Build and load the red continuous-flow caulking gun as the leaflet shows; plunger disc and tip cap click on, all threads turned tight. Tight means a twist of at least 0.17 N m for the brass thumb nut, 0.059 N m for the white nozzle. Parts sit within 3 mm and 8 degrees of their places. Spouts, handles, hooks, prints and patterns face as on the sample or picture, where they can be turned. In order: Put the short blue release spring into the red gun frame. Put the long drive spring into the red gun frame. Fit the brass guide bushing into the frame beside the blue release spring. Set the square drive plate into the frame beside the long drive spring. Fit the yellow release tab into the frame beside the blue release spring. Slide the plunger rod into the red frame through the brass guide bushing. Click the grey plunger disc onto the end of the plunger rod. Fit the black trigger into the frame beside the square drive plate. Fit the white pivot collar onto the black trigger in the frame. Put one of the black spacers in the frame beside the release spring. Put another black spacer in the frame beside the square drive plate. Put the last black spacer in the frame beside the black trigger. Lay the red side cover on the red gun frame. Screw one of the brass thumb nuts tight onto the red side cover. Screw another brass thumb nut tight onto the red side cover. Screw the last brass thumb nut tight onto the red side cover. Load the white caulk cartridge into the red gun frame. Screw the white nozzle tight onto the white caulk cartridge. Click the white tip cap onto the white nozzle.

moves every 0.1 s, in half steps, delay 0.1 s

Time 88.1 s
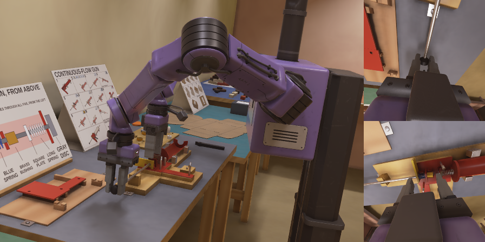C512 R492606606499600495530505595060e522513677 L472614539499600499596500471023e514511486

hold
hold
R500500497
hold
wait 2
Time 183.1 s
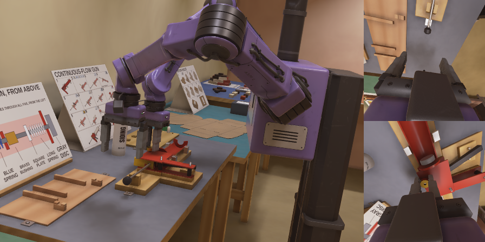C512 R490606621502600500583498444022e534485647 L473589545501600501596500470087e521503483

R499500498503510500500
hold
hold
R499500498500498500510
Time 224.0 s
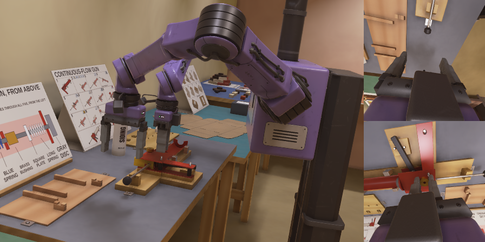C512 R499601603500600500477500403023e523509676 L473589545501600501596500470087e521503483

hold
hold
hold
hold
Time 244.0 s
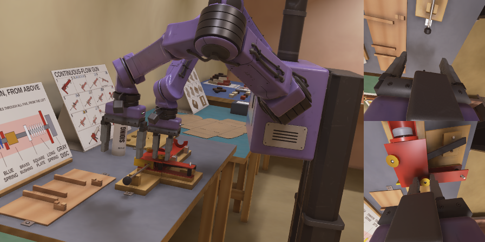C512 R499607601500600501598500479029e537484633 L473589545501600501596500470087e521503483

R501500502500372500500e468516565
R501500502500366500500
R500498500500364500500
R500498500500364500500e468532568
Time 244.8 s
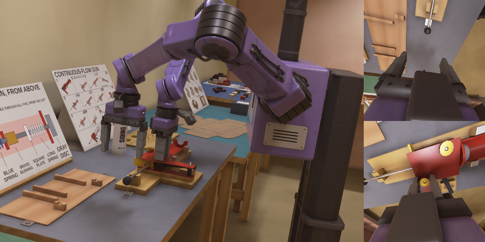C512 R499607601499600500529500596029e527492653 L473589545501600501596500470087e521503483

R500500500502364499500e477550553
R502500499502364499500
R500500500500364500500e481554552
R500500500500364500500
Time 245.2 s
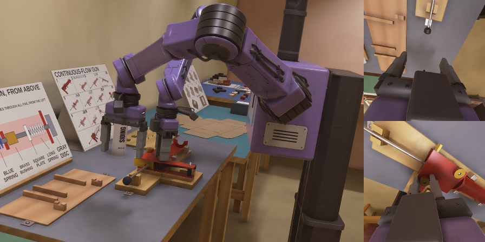C512 R499606601500600500451499587029e523500663 L473589545501600501596500470087e521503483

R500500500500364500500e485552541
R500500500500366500500
R500500500500366500500e490552535
R500502500500364500500
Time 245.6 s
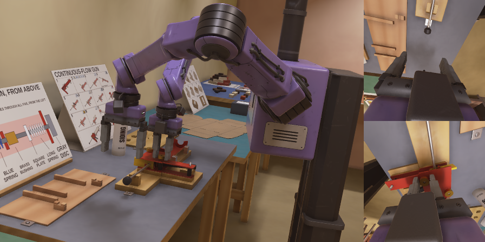C512 R499606601500600500403500525029e520509670 L473589545501600501596500470087e521503483

R500502500502364499500e492550528
R500500500500364500500
R500500500500364500500e495546522
R500500500500364500500
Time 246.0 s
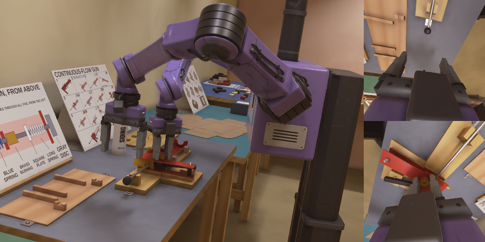C512 R499607601500600500415500448029e519517675 L473589545501600501596500470087e521503483

R500500500500364500500e497544518
R500500500500364500500
R500500500500364500500e500542518
R501500502500388500500
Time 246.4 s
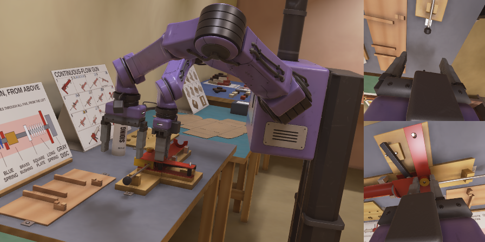C512 R499607601500600500479500402029e518524678 L473589545501600501596500470087e521503483

R501500502500432500500
hold
R500500500
R500500500500500500490
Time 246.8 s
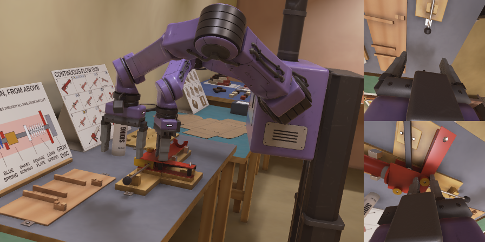C512 R499607601500600500528500404029e518528679 L473589545501600501596500470087e521503483

hold
R500500500
hold
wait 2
R500500500500546500500e500490497
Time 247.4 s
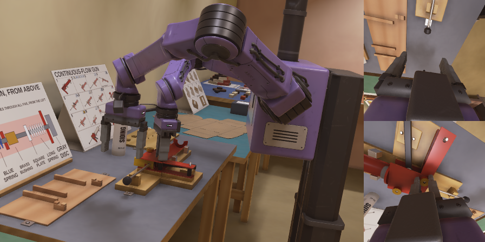C512 R499607601500600500528500404023e518528679 L473589545501600501596500470087e521503483

R500500500500592500500
R500500500500628500500e501464489
R500500500500636500500
R500500500500638500500e503458485
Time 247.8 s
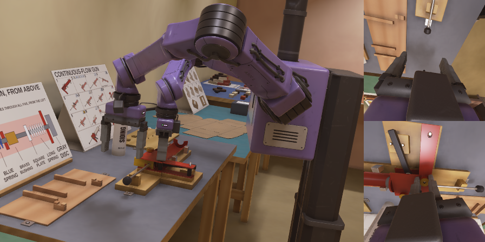C512 R499607601500600500487500401023e519525678 L473589545501600501596500470087e521503483

R500500500500638500500e503458482
R500500500500640500500
R500500500500640500500e505456478
R500500500500640500500
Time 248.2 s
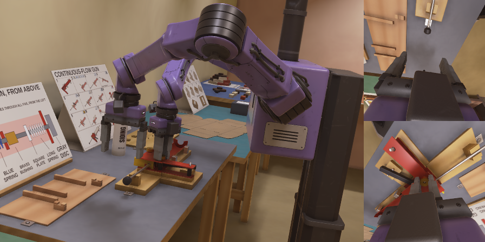C512 R499607601500600500419500441023e519518675 L473589545501600501596500470087e521503483

R500500500500638500500e508456472
R500500500500638500500
R500500500500640500500e510454465
R500500500500640500500
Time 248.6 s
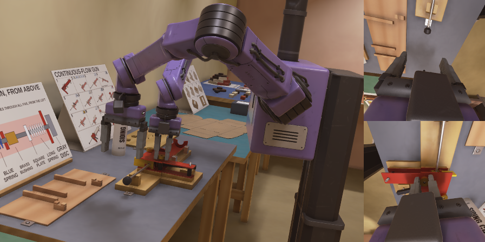C512 R499607601500600500402500519023e520510671 L473589545501600501596500470087e521503483

R500500500500640500500e512452459
R500500500500638500500
R500500500502638499500e519452451
R500500500502638499500
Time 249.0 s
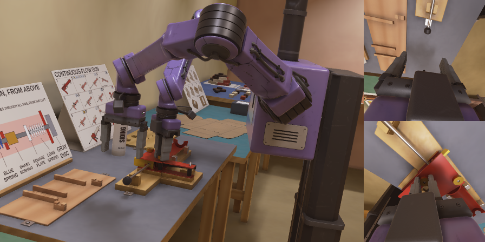C512 R499607601499600499448500585023e523501664 L473589545501600501596500470087e521503483

R500500500500640500500e522456442
R500500500501640502500
R500500500501640502500e526458437
R500500500501638502500
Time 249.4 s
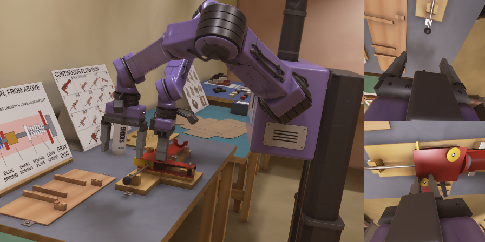C512 R499607601500600500527500596023e526493654 L473589545501600501596500470087e521503483

R500500500500638500500
R500500500500638500500e533472433
R500500500501640502500
R500500500501640502500
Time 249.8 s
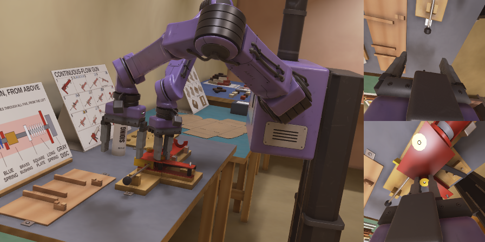C512 R499607601500600500589500545023e532487643 L473589545501600501596500470087e521503483

R498500501501632502500e530484439
R498500501501592502500
R498500501501548502500
hold
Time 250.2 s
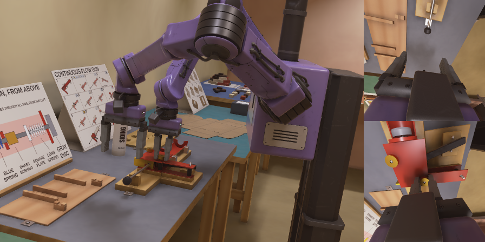C512 R499607601500600500596500471023e537484633 L473589545501600501596500470087e521503483

hold
hold
R500500500500498500510
R500500500500498500506
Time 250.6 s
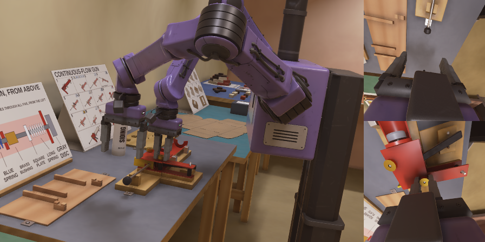C512 R499607601500600500594500465023e537484632 L473589545501600501596500470087e521503483

hold
R500500500
R500500500500492500500
R500500500500456500500
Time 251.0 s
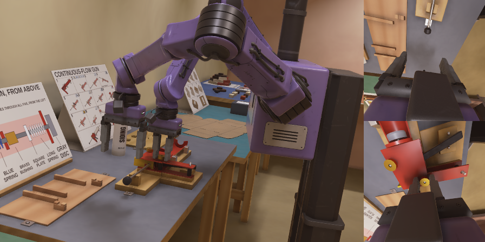C512 R499607601500600500594500465029e537484632 L473589545501600501596500470087e521503483

R500500500500414500500
R500500500500380500500e474514553
R498500501500368500500
R501500502500364500500e468524568
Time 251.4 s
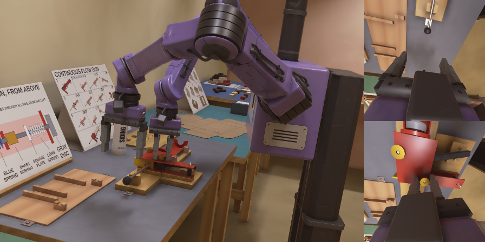C512 R499607601500600500599500515029e535485637 L473589545501600501596500470087e521503483

R501500502500364500500
R500500500500364500500e468534568
R500500500500366500500
R500500500500366500500e470542564
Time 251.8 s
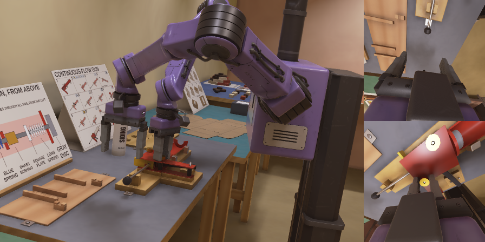C512 R499607601499600500558500582029e529489648 L473589545501600501596500470087e521503483

R500500500500366500500
R500500500500364500500e475550560
R500500500500364500500
R500500500500364500500e479552553
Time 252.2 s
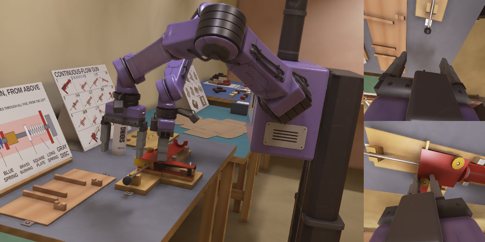C512 R499607601500600500481500598029e525496659 L473589545501600501596500470087e521503483

R500500500502364499500
R500500500500366500500e483552542
R500500500500366500500
R500500500500366500500e488552536
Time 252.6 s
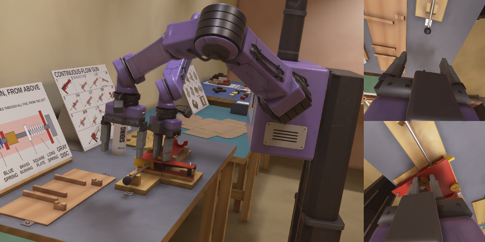C512 R499607601500600500416500555029e521505667 L473589545501600501596500470087e521503483

R500500500500364500500
R500500500501364502500e491550530
R500500500500364500500
R500500500500364500500e494548524
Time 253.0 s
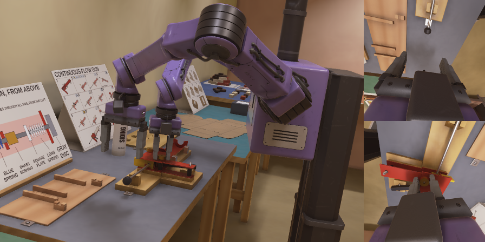C512 R499607601500600500403500478029e520513673 L473589545501600501596500470087e521503483

R500500500500364500500
R500500500500364500500e495546519
R500500500500364500500
R500500500500364500500e498544517
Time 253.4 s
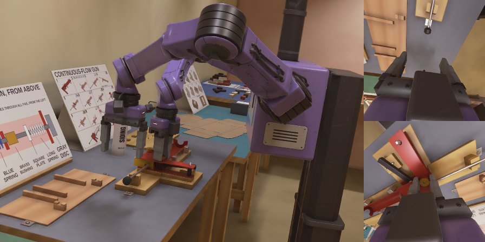C512 R499607601500600500449500414029e519521676 L473589545501600501596500470087e521503483

R500500500500372500500
R501500502500410500500
R501500502500452500500
hold
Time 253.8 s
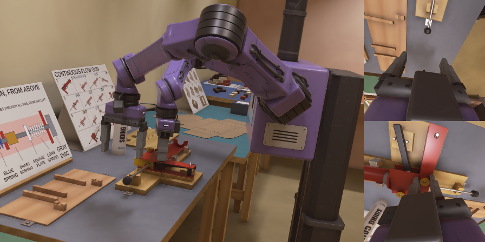C512 R499607601500600500513500401029e518527679 L473589545501600501596500470087e521503483

R502500499500496500490
R500500500500500500500
hold
R500500500
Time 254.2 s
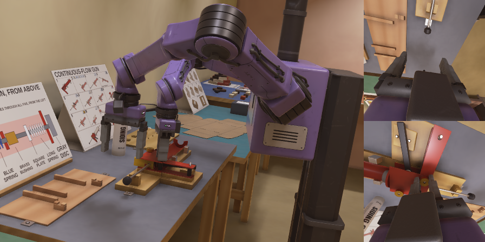C512 R499607601500600500517500401024e518528679 L473589545501600501596500470087e521503483

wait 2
R500500500500546500500e499494496
R500500500500592500500
R500500500500628500500e501466489
R500500500500638500500
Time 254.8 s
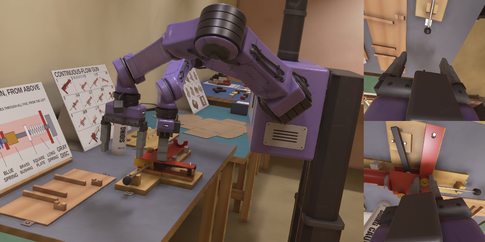C512 R499607601500600500495500400024e518526679 L473589545501600501596500470087e521503483

R500500500500640500500e504456486
R500500500501640502500e503456482
R500500500501640502500
R500500500501640502500e505454475
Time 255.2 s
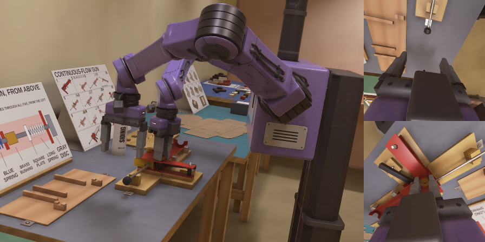C512 R499607601500600500424500435024e519519676 L473589545501600501596500470087e521503483

R500500500500640500500
R500500500500638500500e508454472
R500500500500638500500
R500500500500640500490e512452467
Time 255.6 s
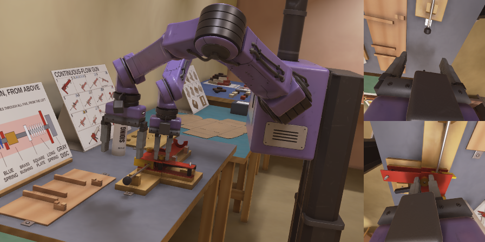C512 R499607601500600500401500512024e520511671 L473589545501600501596500470087e521503483

R500500500500640500500
R500500500501640502500e515452459
R500500500501638502500
R500500500501640502500e519452451
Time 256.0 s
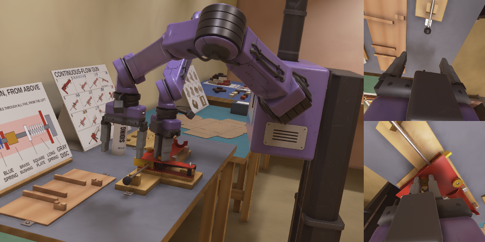C512 R499607601500600500442500581024e522502665 L473589545501600501596500470087e521503483

R500500500501640502500
R500500500500640500500
R500500500500638500500e527454436
R500500500500638500500
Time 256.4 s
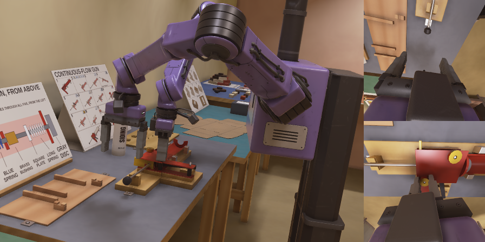C512 R499607601500600500520500598024e526494656 L473589545501600501596500470087e521503483

R500500500501638502500e529464435
R500500500501640502500
R500500500501640502500
R500500500500634500500e533478436
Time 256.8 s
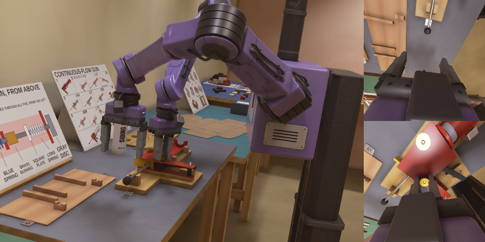C512 R499607601500600500585500552024e531488645 L473589545501600501596500470087e521503483

R498500501500596500500
hold
R498500501500516500500
hold
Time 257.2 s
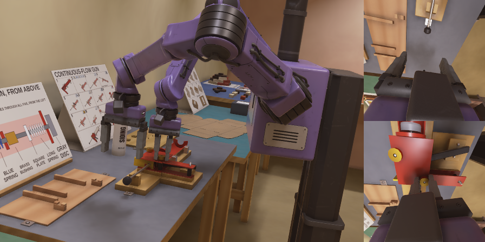C512 R499607601500600500600500493023e535485636 L473589545501600501596500470087e521503483

hold
R500500500501544502500
R500500500501580502500e517492465
R500500500500578500500
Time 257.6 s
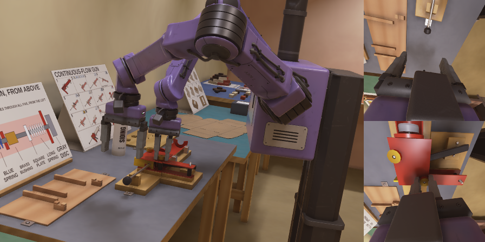C512 R499607601500600500599500487023e535485635 L473589545501600501596500470087e521503483

R500500500500548500500
hold
hold
hold
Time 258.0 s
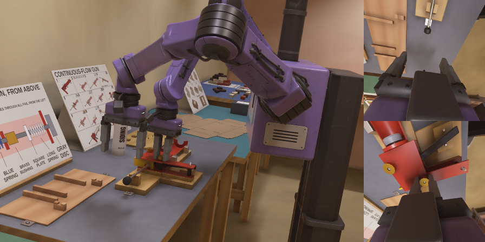C512 R499607601500600500589500455023e537484632 L473589545501600501596500470087e521503483

R500500500500502500510
R500500500500502500506
R500500500500494500500
R500500500500456500500
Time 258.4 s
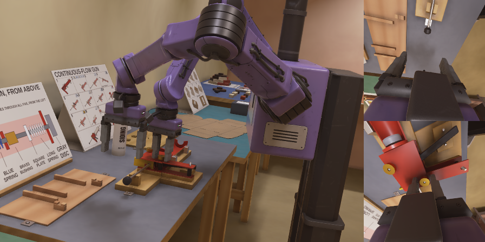C512 R499607601500600500589500454033e537484632 L473589545501600501596500470087e521503483

R500500500500410500500
R500500500500376500500
R498500501500364500500e468518565
R501500502500360500500
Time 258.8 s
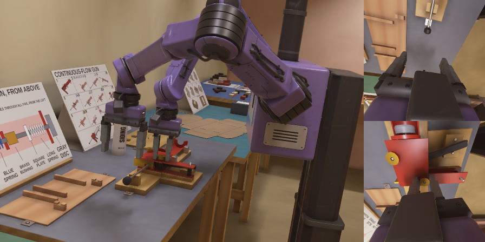C512 R499607601500600500600500494029e535485636 L473589545501600501596500470087e521503483

R500498500500368500500
R500490500500406500500
R500476503500450500500e496502539
R499454514500480500500e513488544
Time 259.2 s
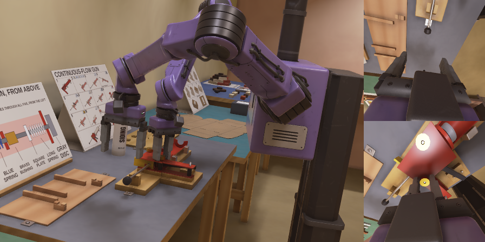C512 R499607601499600500576500564029e530488646 L473589545501600501596500470087e521503483

R496436527500488500500e526478556
R491432549500480500500e533480574
R488436567500468500500e534488588
R488450583502460499500e532500598
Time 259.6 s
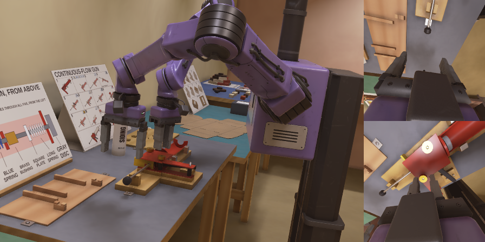C512 R499597605499600500568501573029e534485656 L473589545501600501596500470087e521503483

R484462591502456499509
R485476595502454499500
R484482599500452500500
R485488598500452500500e531530594
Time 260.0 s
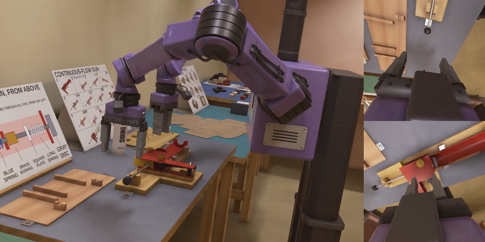C512 R496590619499600500548500588038e539486673 L473589545501600501596500470087e521503483

R484490599502452499500e533536590
R484496599502452499500
R482498601502452499500
R484500599500452500500
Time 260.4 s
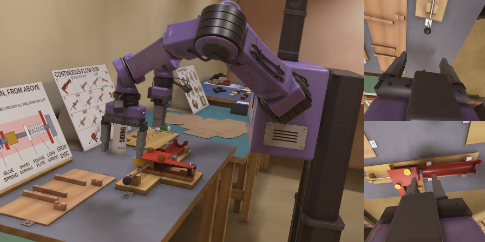C512 R494588636500600500520501598038e545492688 L473589545501600501596500470087e521503483

R485502601501452502500e538548567
R485504601503452500500e537550563
R483506602503452500500
R482508601502452499500
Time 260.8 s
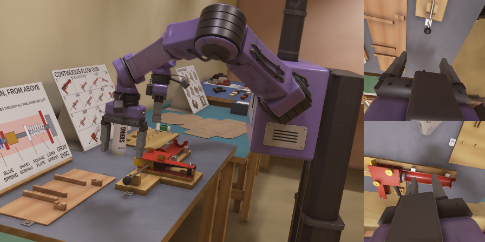C512 R491588653499600499492501600038e552500701 L473589545501600501596500470087e521503483

R484510599500452500500
R484512597500452500500
R484514597501452502500e528548534
R484514597503454500500e524546529
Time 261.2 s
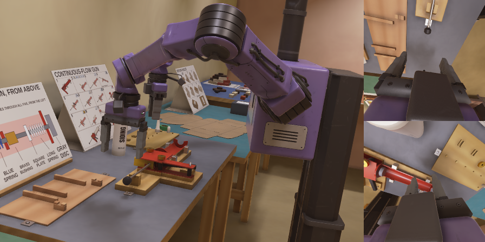C512 R488590671500600499464501593038e558508709 L473589545501600501596500470087e521503483

R484516597502454499500
R484518597502454499500
R484520597500454500500
R485520595501452502500
